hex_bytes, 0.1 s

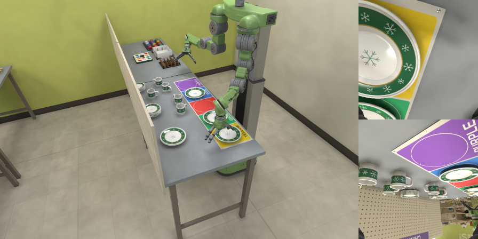R -13 945 2133, -21 74 -63, 95 0 -32, 126, tips 18 -101 127, 18 102 128, -18 102 128, -18 -102 129. L 197 1039 1147, 1 100 1, -84 1 -54, 126, tips 18 101 127, 18 -101 129, -18 -102 129, -18 102 129. Base. Camera 1919, -4 61 79, 100 7 0

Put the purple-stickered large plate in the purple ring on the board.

80080080080080080000080080080080080080080080080080080080081A8B281480880078B000800800800800800800800800800800800800800800800
